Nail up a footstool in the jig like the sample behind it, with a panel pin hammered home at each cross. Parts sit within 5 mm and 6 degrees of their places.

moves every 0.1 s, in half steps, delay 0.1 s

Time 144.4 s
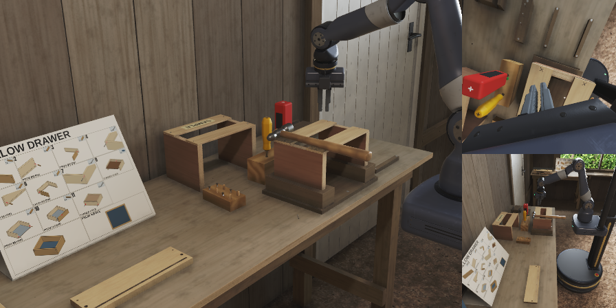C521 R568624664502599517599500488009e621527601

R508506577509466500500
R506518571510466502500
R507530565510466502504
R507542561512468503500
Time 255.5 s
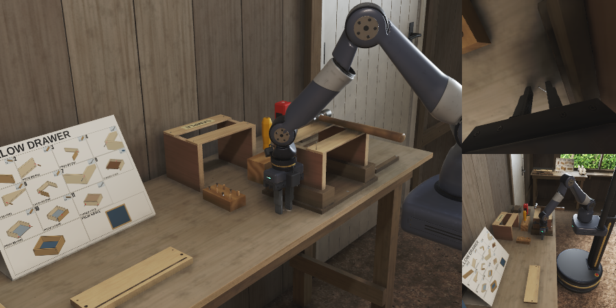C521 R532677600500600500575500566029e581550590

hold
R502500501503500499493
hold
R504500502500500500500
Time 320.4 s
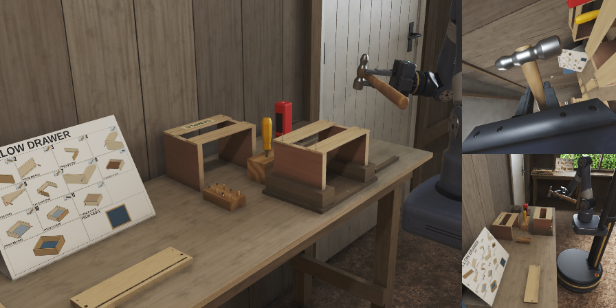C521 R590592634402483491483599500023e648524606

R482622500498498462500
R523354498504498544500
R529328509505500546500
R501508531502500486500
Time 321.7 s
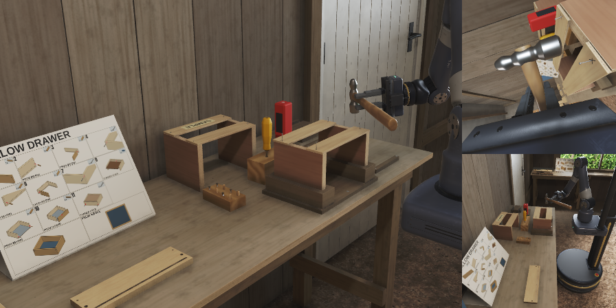C521 R587612640401510492511599499023e647527614

R537354451505500560500
R530392459505500545500
R507484486501500512500
R478634505497500461500
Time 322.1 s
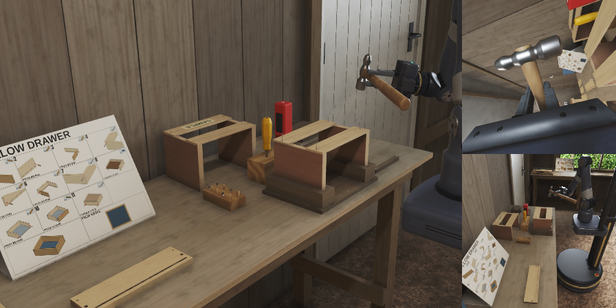C521 R592592633402483492483598502023e649524606

R463746504497500423500
R487594500499500469500
R525342499503500546500
R537284491503500563500
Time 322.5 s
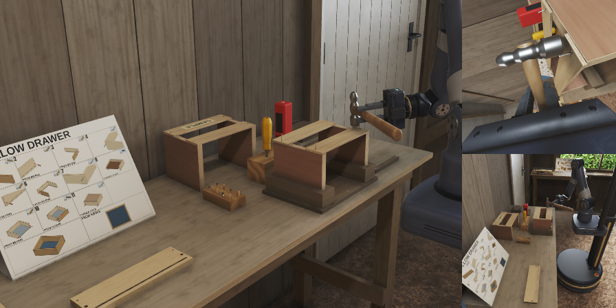C521 R589606635400496492495600501023e648527613

R522394491502498532500
R490562502500500482500
R465720508497502432500
R475680501498500444500
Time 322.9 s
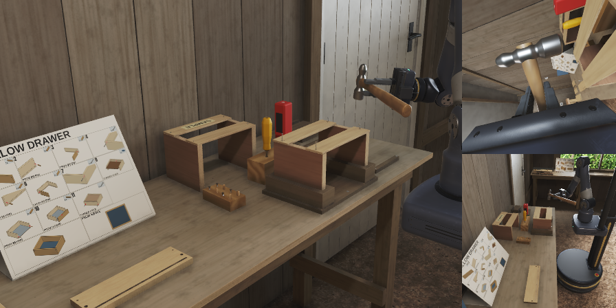C521 R590606634400497492496600501023e649526610

R511438496503498517500
R530304503503500555500
R513432524502500510500
R488580543498500466500
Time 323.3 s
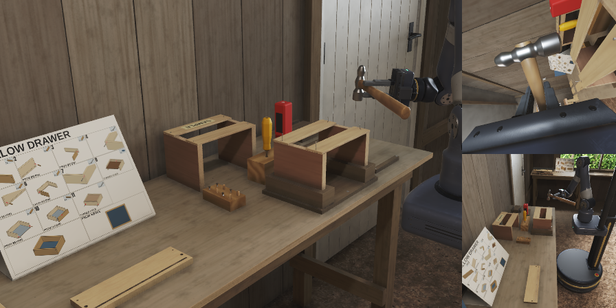C521 R591599635401492492492600502023e648526610

R486582533498500468500
R496524509
hold
hold
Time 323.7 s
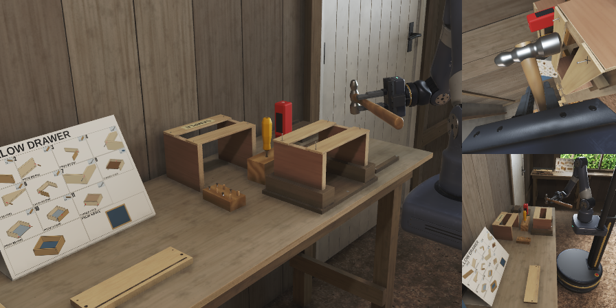C521 R589613640401511492511599500023e647528614

hold
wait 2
R488496483502492501500
R472496465502484501500
R458496449502478501500
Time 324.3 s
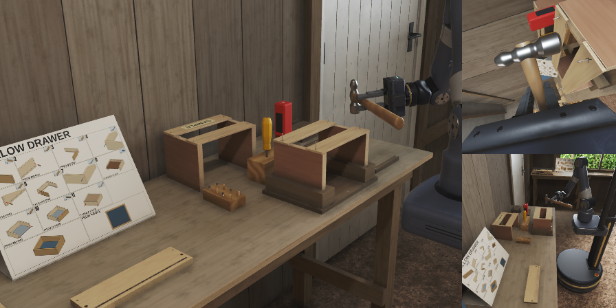C521 R588613639401511489511599501023e647527614

R447496435502472501500
R441494428500468500500
R441494428500468500500
R442494426502466501500
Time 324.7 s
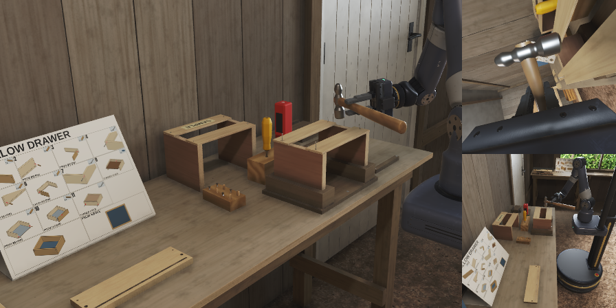C521 R576612625405511470510599503023e639527612

R444494427502466501500
R445496430501468503500
R449496436501472503500
R460496448500478500500
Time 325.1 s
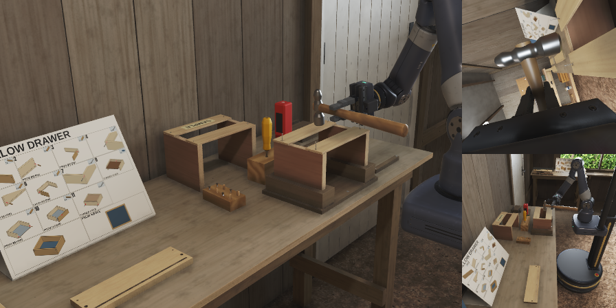C521 R563611609416511447509599506023e629528610

R473494463500484500500
R486496482501492503500
hold
hold
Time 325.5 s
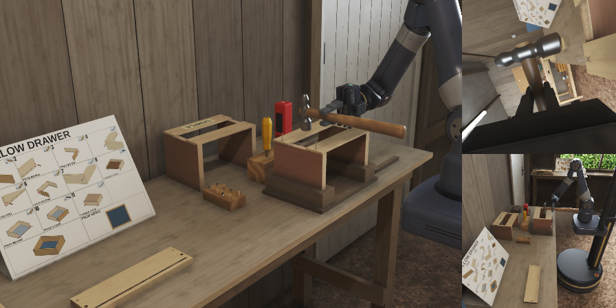C521 R557611601423511437508599507023e624529608

R503498499500500500500
hold
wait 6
R504498502
hold
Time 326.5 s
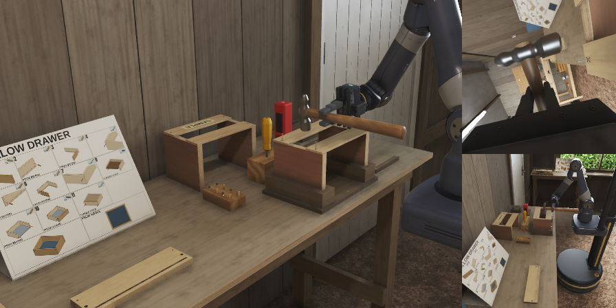C521 R557611601423511437508599507023e624529608

R502496501
hold
hold
R531420481480500528500
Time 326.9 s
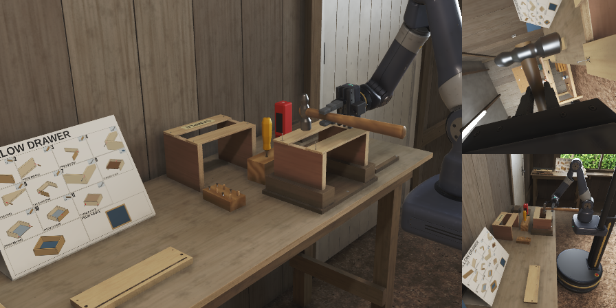C521 R557611601423511437508599507023e624529608

R556354467465500550500
R545392475476500537500
R514486489496498509500
R483634490524500469500
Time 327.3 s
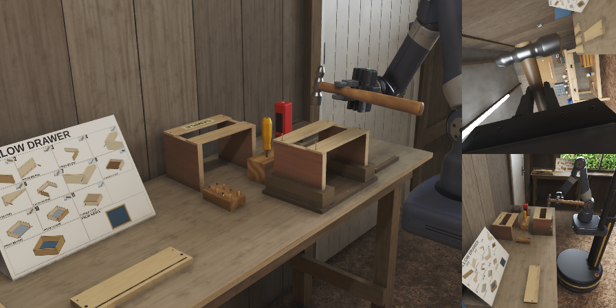C521 R565591596424483437485598491023e629525603

R469746481545500437500
R491598491519500474500
R520342514473500538500
R532282517462500553500
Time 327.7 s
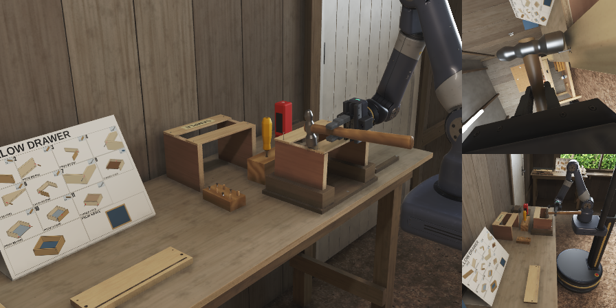C521 R562605596423496437497600498023e625528608

R522392506484498530500
R493560497510500487500
R472720484539502446500
R480678486532500456500
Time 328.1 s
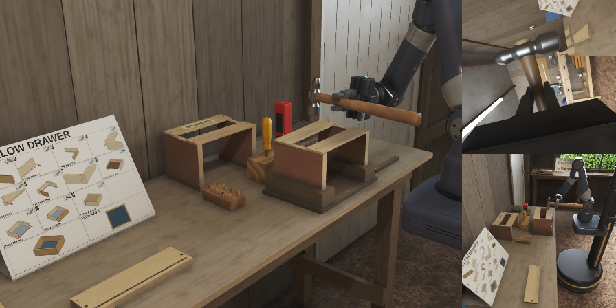C521 R563606595423497437497600499023e627527606

R509434504490498517500
R529278518461500554500
R530336512473500543500
R506486501497500505500
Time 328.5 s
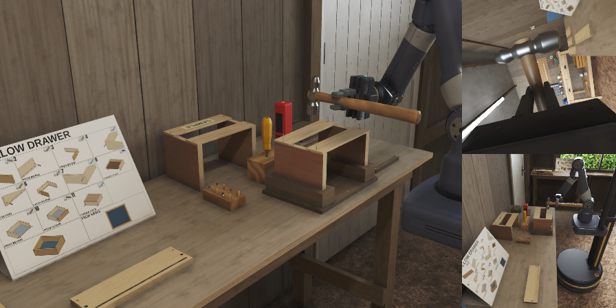C521 R564594596424485437487599492023e627526606

R477660489528500460500
R471734482543500443500
R497544496510500489500
R525308516467500546500
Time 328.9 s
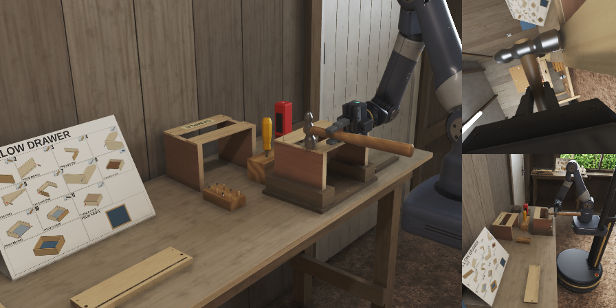C521 R560623594424513436510599509024e619533614

R508356530481500531500
R467540537518498480500
R459596531524500467500
R482544514
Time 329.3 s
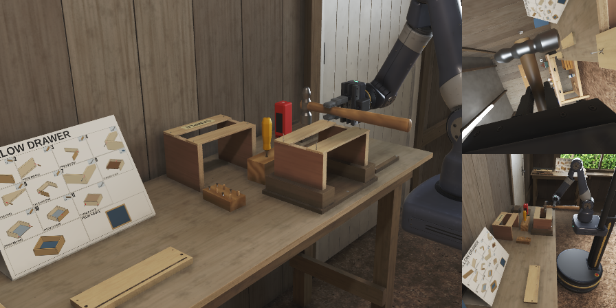C521 R558610601424507436505600505023e625528608

hold
hold
hold
hold
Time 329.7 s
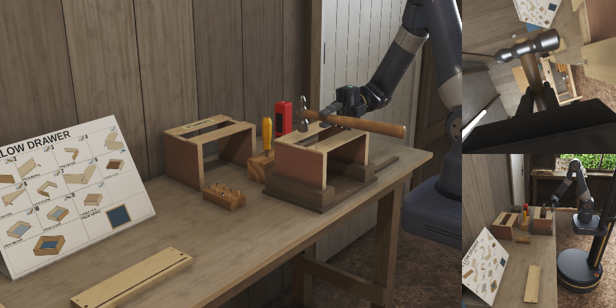C521 R557612601423510437508599507023e623529610

R489496515502496501500
R472496531502494501500
R456496546501492503500
R449494556501492503500
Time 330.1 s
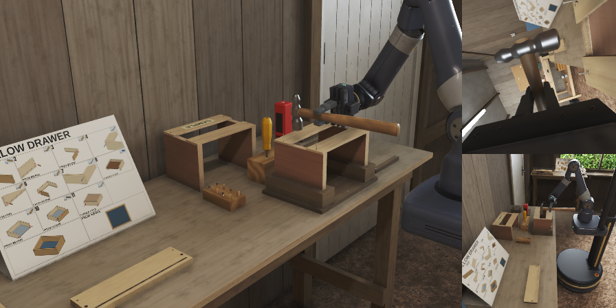C521 R552612606426511434508599508023e621531611

R444494562501490503500
R447494561501492503500
R458496546501494503500
R472496531502496501500
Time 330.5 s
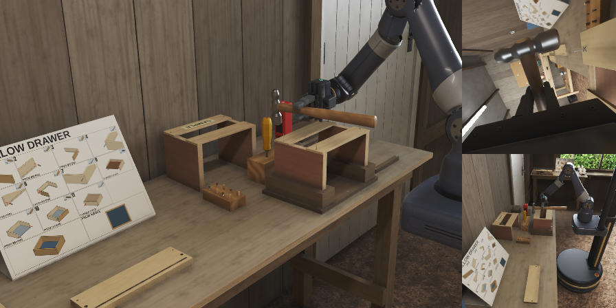C521 R540611619431510429506599509023e614537619

R486496515
hold
R503496499499500502500
hold
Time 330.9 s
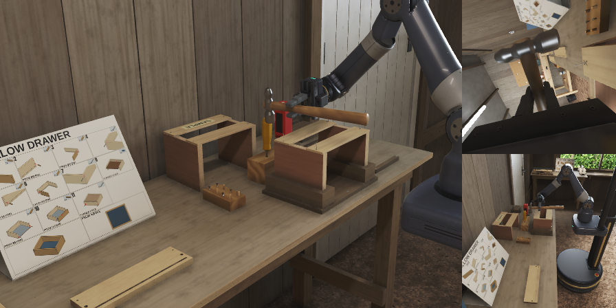C521 R537611622432511428506599509023e612540621

hold
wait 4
R545418470477500525500
R582350448457500544500
R566388463469500532500
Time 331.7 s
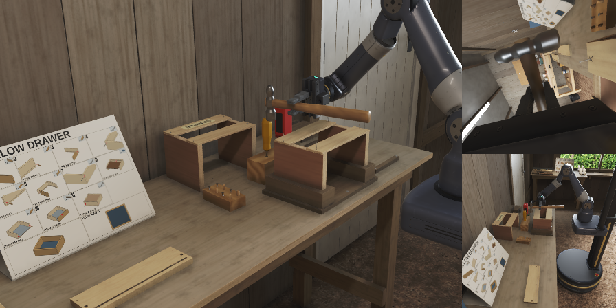C521 R541605619431500427499600501023e614538620

R523484484494498508500
R485642484532498471500
R474746476556500447500
R494574493516500485500
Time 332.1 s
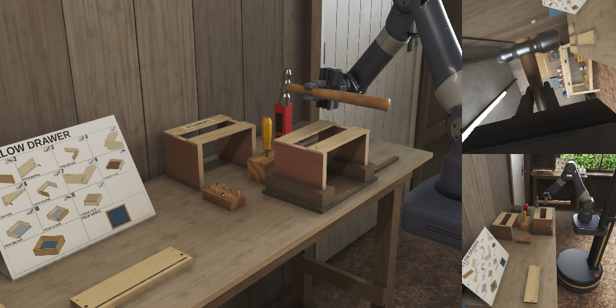C521 R546612612432504427502600504023e612540621

R520316518461502539500
R527294522456500541500
R516418508
R489602490521500479500
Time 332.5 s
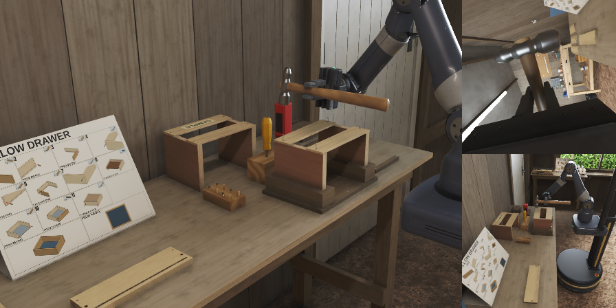C521 R549592614433482428486598489023e618534616

R474746475556502447500
R491618487528500473500
R517350515469500532500
R526282524451500543500
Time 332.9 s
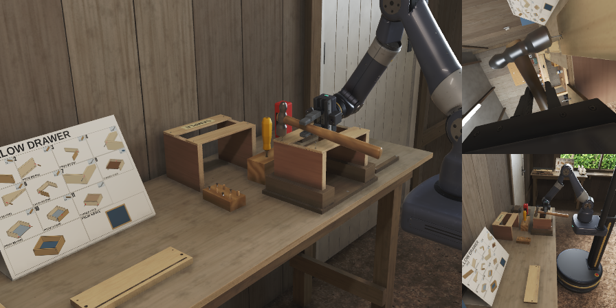C521 R545620611432510427504599510024e612540621

R521384512476498526500
R494560495512500488500
R475730477552502452500
R486662482538500467500
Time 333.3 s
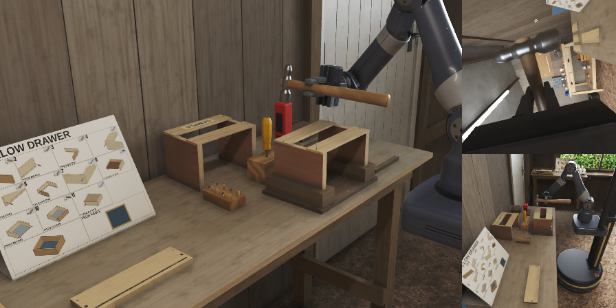C521 R548599614432490428492600494023e617535617

R514402509481498522500
R508316535462500533500
R467466546503500499500
R440588542529500472500
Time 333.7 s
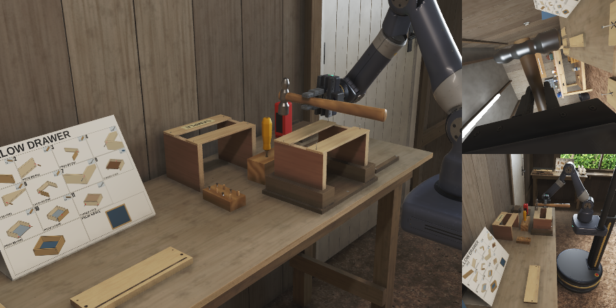C521 R547600615432491427492600496023e616536618

R462570524520500481500
hold
R503494499502502501500
hold
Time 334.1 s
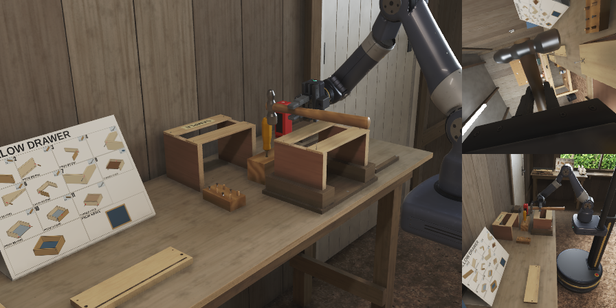C521 R538613621432510427505599509023e612540622

hold
hold
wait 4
R541420471478500523500
R572358450458500542500
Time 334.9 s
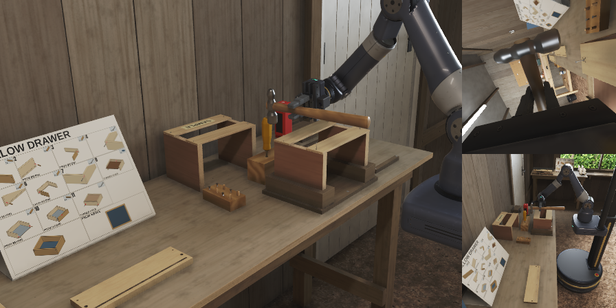C521 R538612621432510428506599509023e612540621

R557394463469500532500
R518486486492498507500
R485640484530498470500
R474746475556500447500
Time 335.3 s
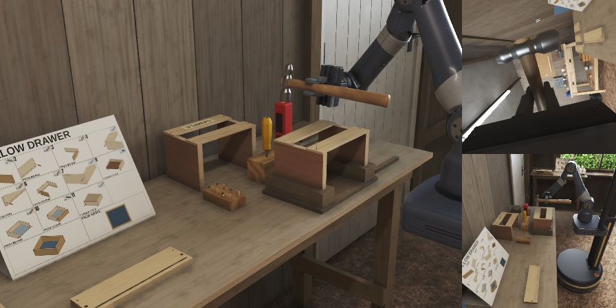C521 R548594614432484428488599489023e617535616

R494570493518500486500
R521320521460500537500
R528292524454500540500
R516416508
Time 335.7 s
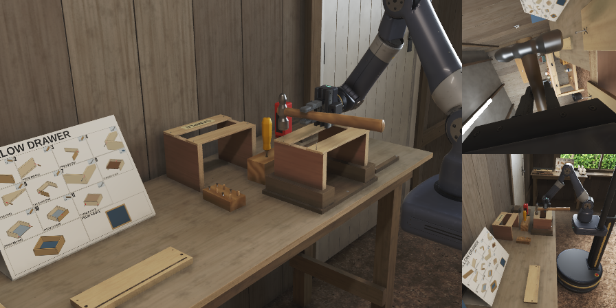C521 R546604613431494427495600496023e615537619

R490598489521500479500
R474746475554500446500
R491622487527500475500
R517352515469500532500
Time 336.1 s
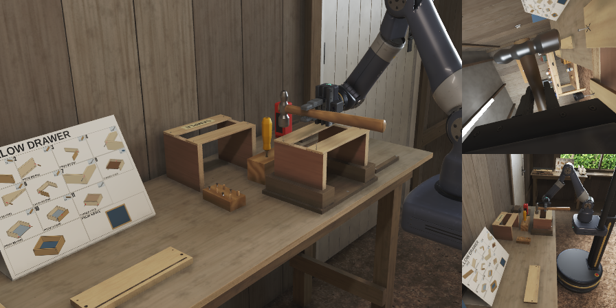C521 R545620611432510427507599508023e612540621

R528280524452500541500
R521380512475500526500
R494564495512500488500
R474730476550500451500
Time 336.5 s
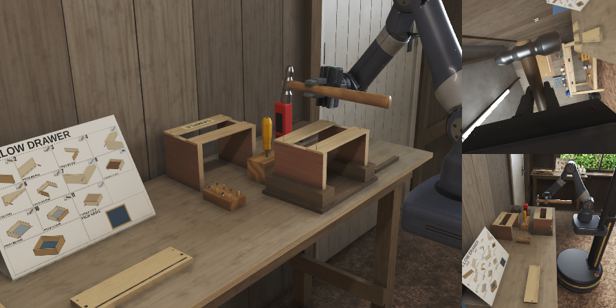C521 R549594614432483428487598489023e617535617

R484664482537500464500
R512404508482500520500
R526280524451500543500
R524354516468500529500
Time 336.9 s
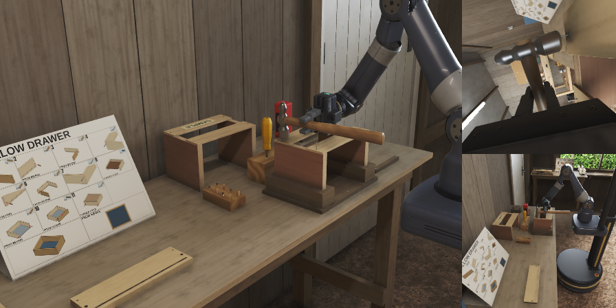C521 R547604613432493427494600496023e616536618

R499526497505500494500
R478700481544500459500
R481700480545500457500
R507458503492500507500
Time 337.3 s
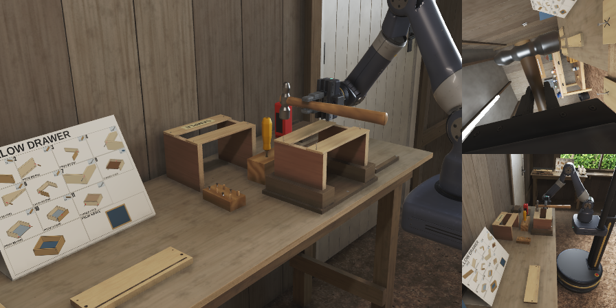C521 R546614612431504427502600503023e613539621

R513312528460500534500
R476424546492500507500
R440576547525500474500
R453580529522500477500
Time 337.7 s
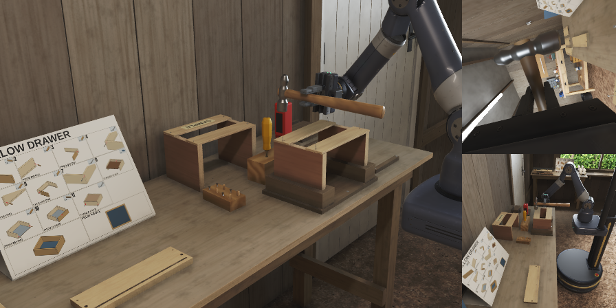C521 R542607617432501427500600502023e612540621

hold
R503496499
hold
R502496501
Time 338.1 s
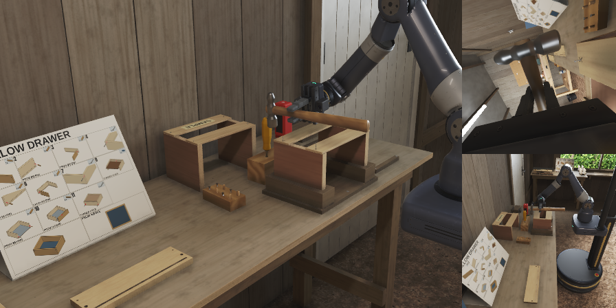C521 R538614620432510427507599508023e611541622

R502496501501500503500
hold
R503496499
R513472491494500508500
R547404471474500527500
